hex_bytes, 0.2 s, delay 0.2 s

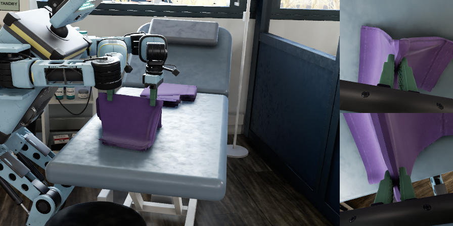R -222 510 1697, 0 100 0, -24 0 -97, 12. L -44 511 1653, -1 100 1, -24 1 -97, 9. Base. Camera 1358, 1 32 95, 100 -4 0

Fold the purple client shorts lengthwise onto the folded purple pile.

7FC802781800800800F117FD800785800800800F25800800800
